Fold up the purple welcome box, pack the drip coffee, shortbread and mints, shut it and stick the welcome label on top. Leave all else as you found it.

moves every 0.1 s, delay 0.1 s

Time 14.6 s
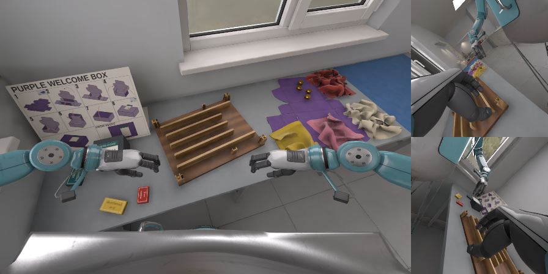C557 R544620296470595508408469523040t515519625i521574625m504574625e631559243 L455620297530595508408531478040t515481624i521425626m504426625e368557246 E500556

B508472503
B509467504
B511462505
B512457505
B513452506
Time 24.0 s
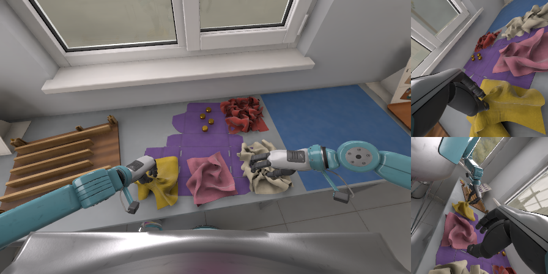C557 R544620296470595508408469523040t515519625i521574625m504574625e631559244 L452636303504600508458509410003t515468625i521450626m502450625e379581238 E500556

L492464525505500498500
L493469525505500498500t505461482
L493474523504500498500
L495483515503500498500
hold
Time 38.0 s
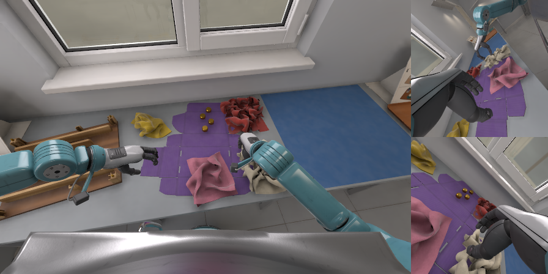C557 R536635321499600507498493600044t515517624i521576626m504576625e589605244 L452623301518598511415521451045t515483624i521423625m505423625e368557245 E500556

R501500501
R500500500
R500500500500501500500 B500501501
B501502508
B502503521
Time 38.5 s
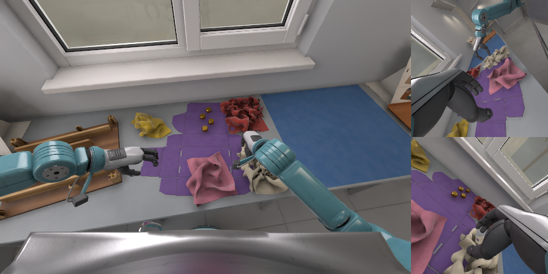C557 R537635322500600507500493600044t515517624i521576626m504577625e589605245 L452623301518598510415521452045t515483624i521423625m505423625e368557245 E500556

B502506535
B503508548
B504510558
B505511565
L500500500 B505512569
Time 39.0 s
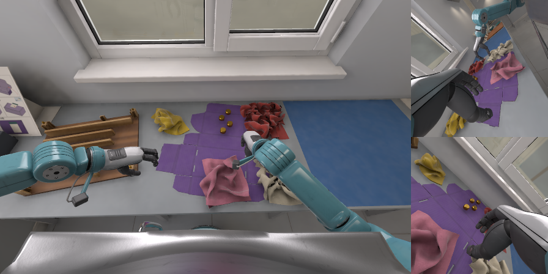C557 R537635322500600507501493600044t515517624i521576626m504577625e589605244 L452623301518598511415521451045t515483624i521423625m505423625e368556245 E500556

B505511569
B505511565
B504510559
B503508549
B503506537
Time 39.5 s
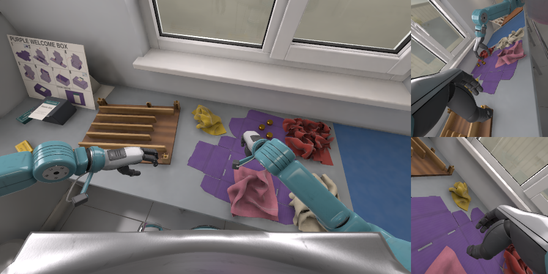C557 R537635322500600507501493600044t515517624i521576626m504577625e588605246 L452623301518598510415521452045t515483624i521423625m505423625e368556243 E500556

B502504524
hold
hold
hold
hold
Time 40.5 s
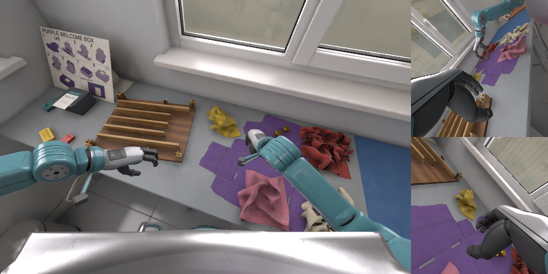C557 R545635325500600506503494600044t515517624i521576626m504577625e594602245 L452622301518598510415521452045t515483624i521423625m505423625e368556245 E500556

R546507521498504500500
R548510521498505500500
R547514521498505500500
R543518520498504500500
R532524515498503500500
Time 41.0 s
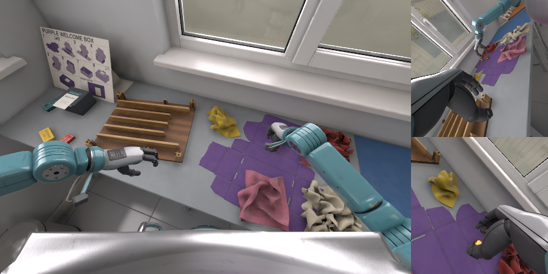C557 R570641336500600501511499599044t515517624i521576626m504577625e602597247 L452623301518598510415521452045t515483624i521423625m505423625e368556245 E500556

R520530509499502500500
R509531503
R502528500
R500517500
R500506500
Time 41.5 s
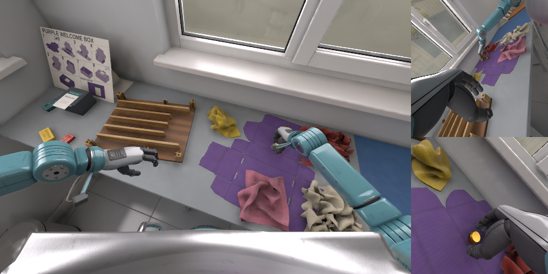C557 R578656339500600499514501599044t515517624i521576626m504577625e600598248 L452623301518598510415521451045t515483624i521423625m505423625e368556245 E500556

hold
hold
Rt500504500i500496500m500497500
Rt500506500i500494500m500495500
Ri500494500m500495500
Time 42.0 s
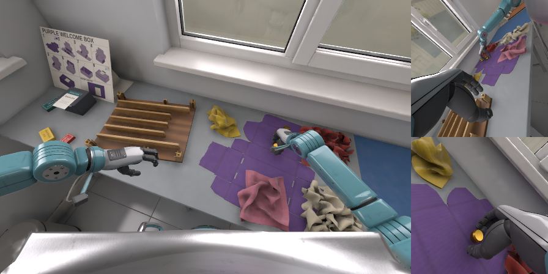C557 R578656339500600500514500599041t515519624i521575626m504575625e600598247 L452623301518598510415521452045t515483624i521423625m505423625e368556245 E500556

Rt500504500i500493500m500495500
Rt500504500i500493500m500495500
Ri500493500m500495500
Rt500504500i500498499m500495500
Rt500504500i500499499m500495500
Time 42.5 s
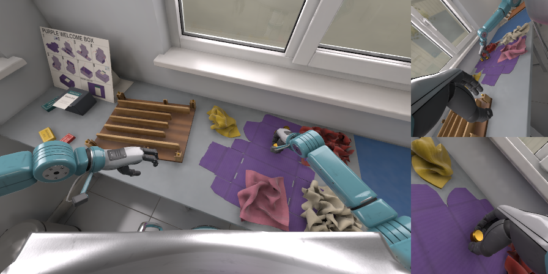C557 R578656340500600500514500599025t515526624i521566626m504566625e600598247 L452623301518598510415521452045t515483624i521423625m505423625e368556245 E500556

Rt500504500m500495500
Rt500502500m500495500
Rt500505499i500495499m500498499
Rt501512497i500490498m500496498
R500498500
R501486499t501513497i499490498m501495498e508495500
R506474497t501514496i499489497m501494498e515490498
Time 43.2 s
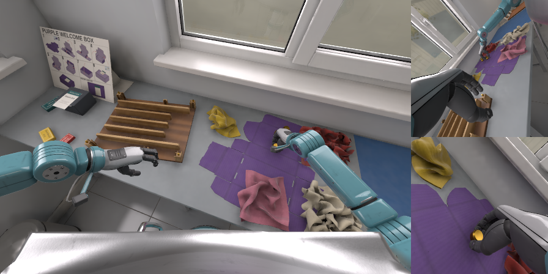C557 R578655339500600499514501599020t515530624i522566626m504564626e601598247 L452623301518598510415521451045t515483624i521423625m505423625e368556245 E500556

R522471489t501514496i499487496e525484489
R540479479t501510497m500495499e533478478
R552491474t501506498i500496499m500497499e536473471
R556498472t499490504i500506503m500501502e535468469
R557501471t499493504i500503503m500498502e533465471
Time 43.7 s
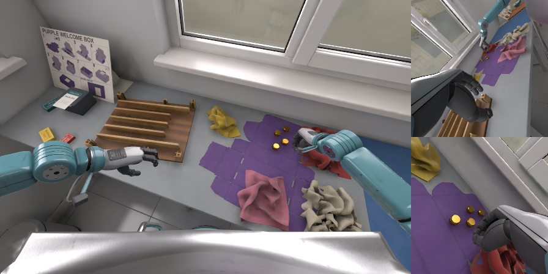C557 R596646330500600500514500599000t516543621i521555623m504556623e613589239 L452623301518598510415521452045t515483624i521423625m505423625e368556245 E500556

R558502471t499496503i500501502
R543503479t500503501i500496500m500495500
R519501491t500505500i500494500m500495500
Rt500505500i500495500
Rt500503500m500499500
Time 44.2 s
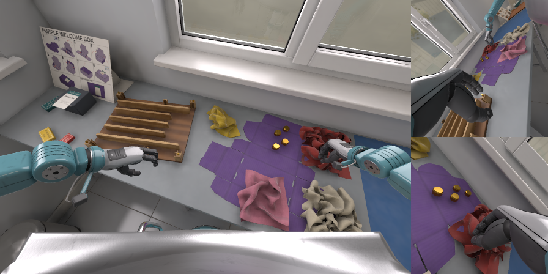C557 R616646320500600500513500599000t515540624i521554626m504552626e626574229 L452622301518598510415521452045t515483624i521423625m505423625e368556245 E500556

R494500503500500500500t500499500i500501500m500502500
R481499509t500491500i501510500m499511500
R468499516t500481500i500518500m500518500
R460498522t500478500i500521500m500521500
R455498524
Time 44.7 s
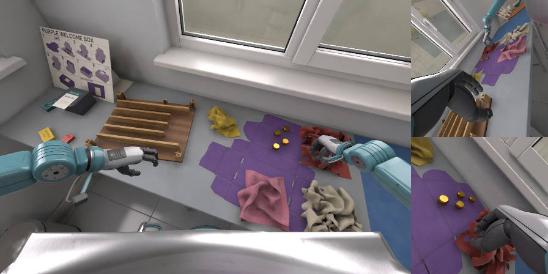C557 R606646325500600500514500599020t515529625i521565626m504564626e622579231 L452622301518598510415521451045t515483624i521423625m505423625e368556245 E500556

R453498524m500509500
R457499522m500503500
R466500518
R475501513
R481502510
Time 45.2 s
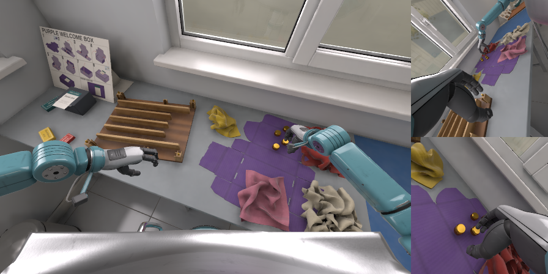C557 R584645337500600500514500599044t515517625i521576626m504576626e608593245 L452622301518598510415521452045t515483624i521423625m505423625e368556245 E500556

R485503508
R488504506
R491508504
R495514502
R498519501
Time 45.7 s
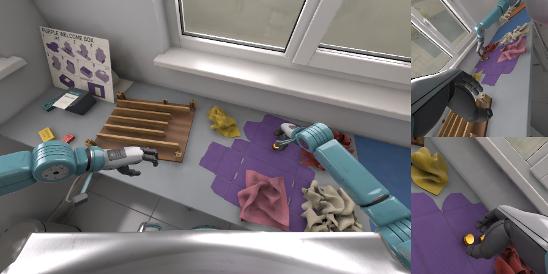C557 R578648340500600500513500599044t515517625i521576626m504576626e603596248 L452622301518598510415521452045t515483624i521423625m505423625e368556245 E500556

R500523500
R500520500
R500511499
hold
R500500500
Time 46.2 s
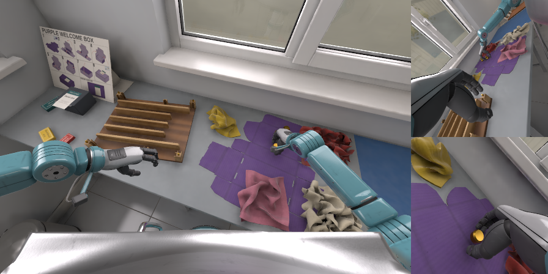C557 R578657340500600500513500599044t515517625i521576626m504576626e600598248 L452622301518598510415521452045t515483624i521423625m505423625e368556245 E500556

hold
Rt500507500i500494500m500494500
R500499500500501500500
Ri500494500m500494500
Rt500505500i500493500m500494500
Rt500505500i500493500m500494500
Rt500505500i500493500m500494500
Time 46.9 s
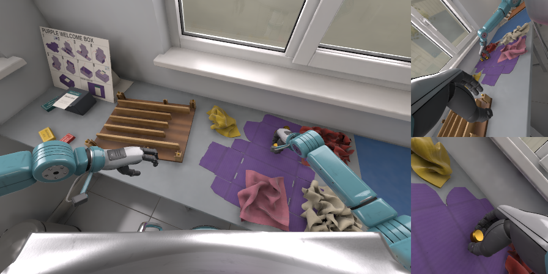C557 R578657340500600500514500599030t515524625i521569626m504569626e600598248 L452622301518598510415521452045t515483624i521423625m505423625e368556245 E500556

Rt500505500i500493500m500494500
Rt500500499i500498499m500494499
Rm500494500
Rt500508498i500492498m500498499
Rt502522494i499483495m500495497
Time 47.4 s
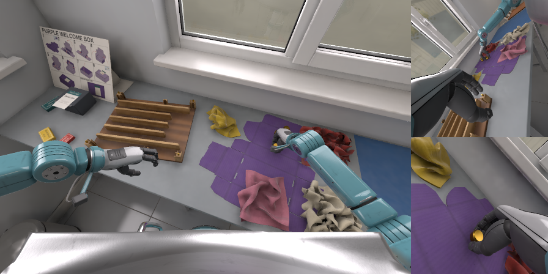C557 R578657340500600500514500599022t515525624i521564626m504561626e600598248 L452622301518598510415521451045t515483624i521423625m505423625e368556245 E500556

Rt503534488i499476491m500491495
hold
R500500500i498476491
Rt504534486i496474489m501490496
Rt504535485
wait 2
R499499500
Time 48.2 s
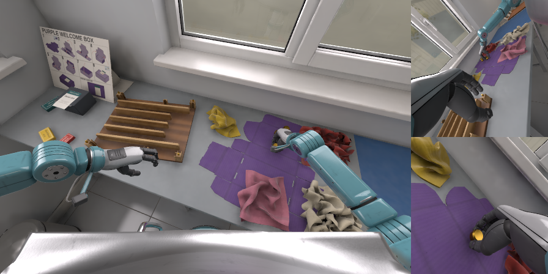C557 R578657340500600500515500599018t515529624i524563626m504560625e600598248 L452622301518598510415521452045t515483624i521423625m505423625e368556245 E500556

R500498500
R500497500
R500496500
R500495500
hold
Rt505534485i496473488m500490495
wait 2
R501497500t503520494i500484495m501494498
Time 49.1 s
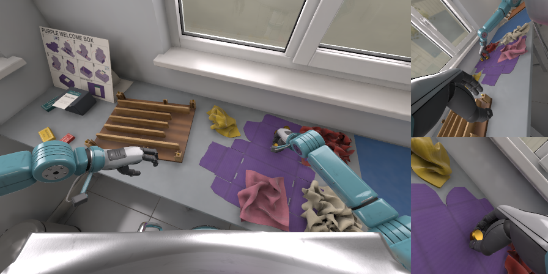C557 R578656339500600500514500599018t514529624i519563626m503560625e600598247 L452622301518598510415521451045t515483624i521423625m505423625e368556245 E500556

R500499500t501502500i501497500m501499500
Rt501499500i501501500m501501500
Rt500499500i501501500m500502500
Rt500499499i501502499m500502499
R500497500t500498499i501502499m500502499
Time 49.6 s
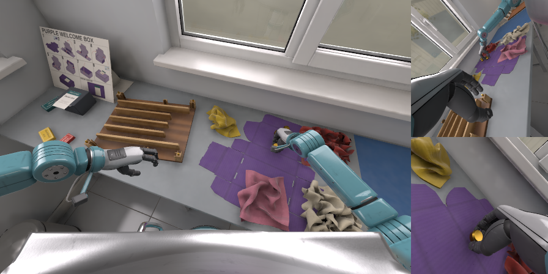C557 R578656340500600500514500599023t515526625i521566627m504562626e600598248 L452622301518598510415521451045t515483624i521423625m505423625e368556245 E500556

R500485500t501494499i501508499m500508499
R499474503500501500500t501489500i500511499m500513500
R492479518500506500500t500489500i499512499m500515500
R485491534500512500500t500493500i499507500
R481500541500512500500t500498500m500505500
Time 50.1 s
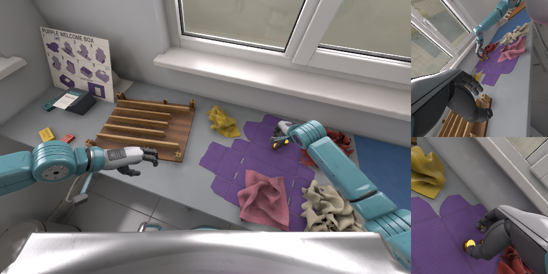C557 R575648348500600500523500597049t515514624i521579625m504578625e595599255 L452622301518598510415521451045t515483624i521423625m505423625e368556245 E500556

R482505538500509499500
R487514526
R492521514500501500500
R497522506
R499518502
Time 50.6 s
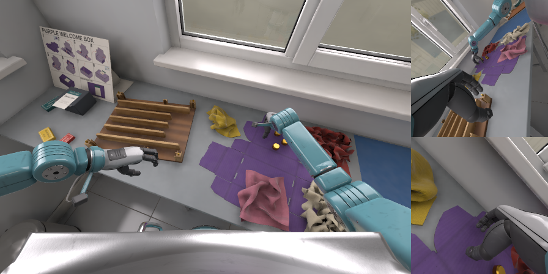C557 R569655360500600499531501595050t515514624i521579625m504580625e583599267 L452622301518598510415521452045t515483624i521423625m505423625e368556245 E500556

R500510500
hold
hold
hold
R499503495i500501500e504500498
R498503493
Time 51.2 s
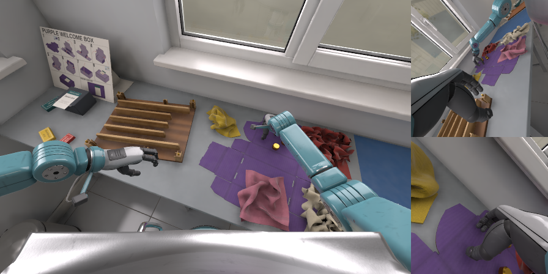C557 R569657360500600500531500595050t515515624i521579625m504580625e583599267 L452622301518598510415521452045t515483624i521423625m505423625e368556245 E500556

R497504491
R497504490t500498501
R497504490i500499500
R497504491t499496501i500498500
Rt499495501i500499500
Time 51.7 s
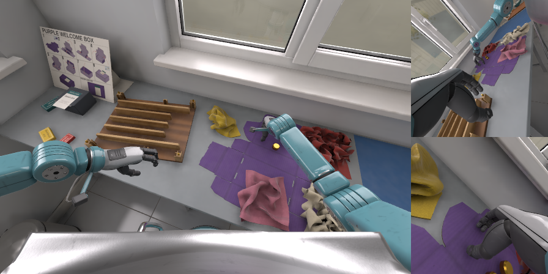C557 R567657356500600500531500595047t515518624i521580625m504580625e584600264 L452622301518598510415521452045t515483624i521423625m505423625e368556245 E500556

R500504496t500494500
hold
Rt500493500
hold
hold
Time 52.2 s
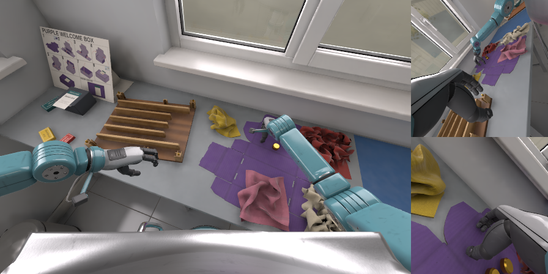C557 R567657356500600500531500595050t515514624i521579625m504580625e584600264 L452622301518598510415521452045t515483624i521423625m505423625e368556245 E500556

R500494495t500492500i500503500m500503500
R499486490500501500500t500489500i500506500m500505500
R497484482501502500500t500496500i500505500
R496489472500502500500t500501500
R496494470499502500500
